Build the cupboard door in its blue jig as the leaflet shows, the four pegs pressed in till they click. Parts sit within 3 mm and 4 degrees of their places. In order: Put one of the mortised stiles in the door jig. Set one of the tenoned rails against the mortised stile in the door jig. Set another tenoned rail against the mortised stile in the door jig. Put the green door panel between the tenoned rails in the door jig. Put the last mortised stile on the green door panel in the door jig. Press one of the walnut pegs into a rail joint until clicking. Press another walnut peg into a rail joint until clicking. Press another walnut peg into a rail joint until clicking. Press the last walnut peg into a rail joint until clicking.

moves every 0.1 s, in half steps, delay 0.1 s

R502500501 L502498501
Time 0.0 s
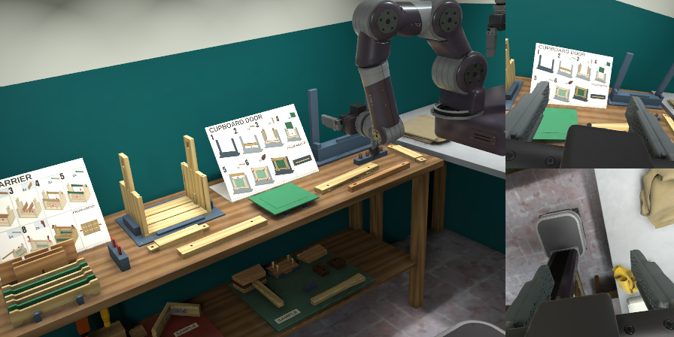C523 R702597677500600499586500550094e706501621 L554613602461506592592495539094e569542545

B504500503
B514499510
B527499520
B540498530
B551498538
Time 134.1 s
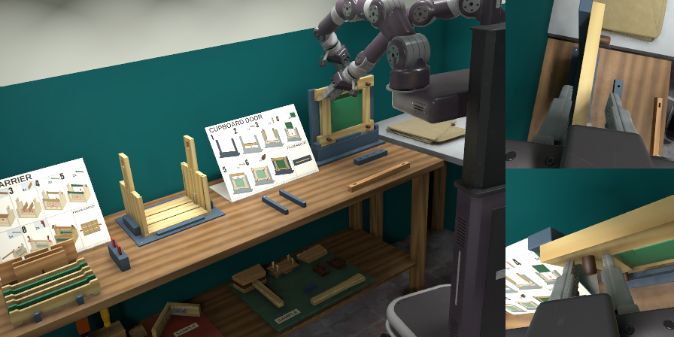C523 R564642754441567545579534551032e645559700 L592624775546584528553499415042e588549699

R525494464 L489498488500500500540
R533492449502500501540 L471496477500500500532
R538492432500502500540 L443496459
R540494418500500500540 L419498443
R538498405500500500522 L402500434
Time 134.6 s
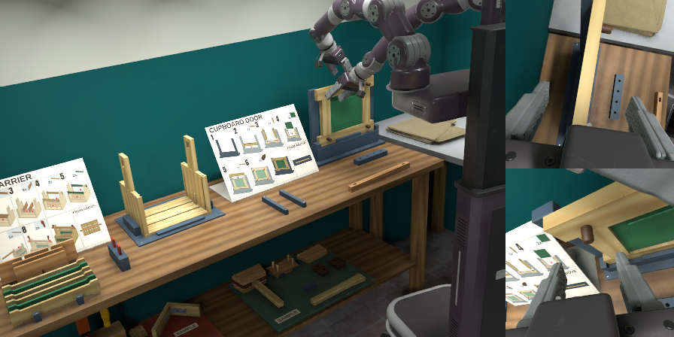C523 R571641741441567546579534551072e651553691 L583624769547584529553499415094e582548695

R536500398e522478446 L399500431e469500485
R532502397e513486468 L397500431e445508465
R528502402e509480448 L398500429
R522502423e505484460 L397498431
R517500449e503492474 L397500431
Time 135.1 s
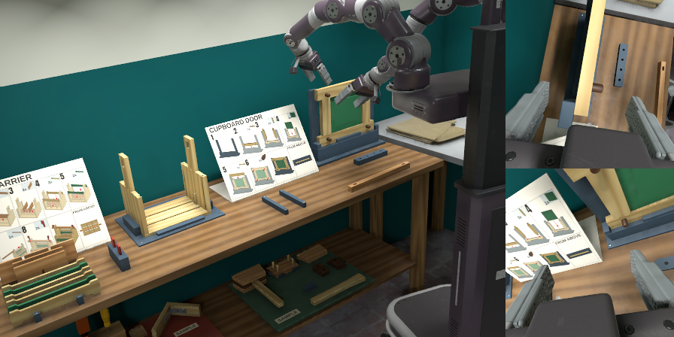C523 R579641716441567546579534551094e654548677 L555624752547583529553500415094e567549686

R509500476e501496488 L402500434
Re501498498 L410500438
L430500453
L457498469
L482498484
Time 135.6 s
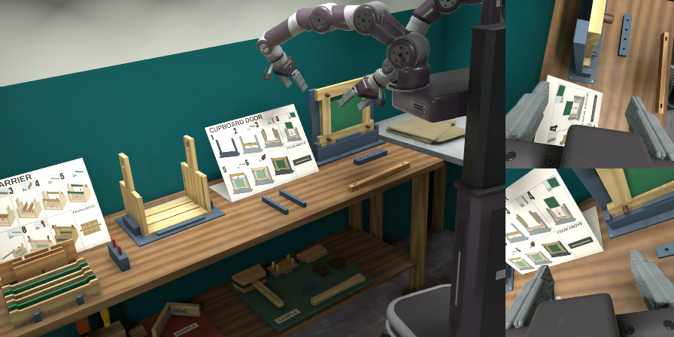C523 R580641712441567546579534551094e655547676 L532625738547583529553500415094e556555680

hold
hold
hold
hold
hold
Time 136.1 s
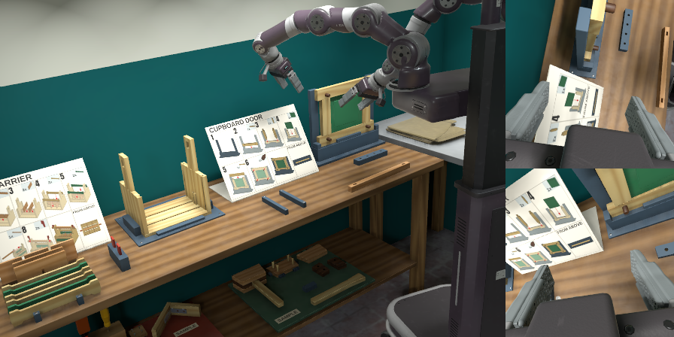C523 R580641712441567546579534551094e655547676 L531625737547584529553500415094e555556679

hold
hold
hold
hold
hold
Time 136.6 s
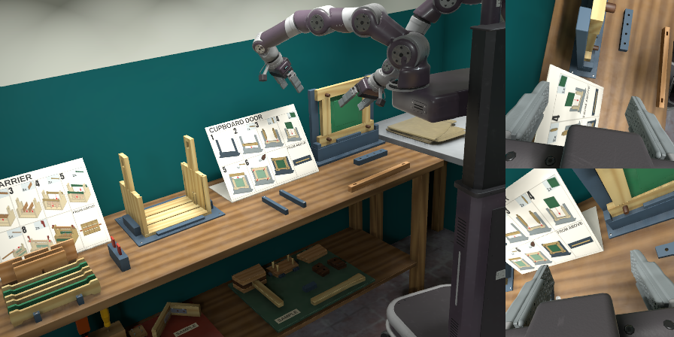C523 R580641712441567546579534551094e655547676 L531625737547584529553500415094e555556679

hold
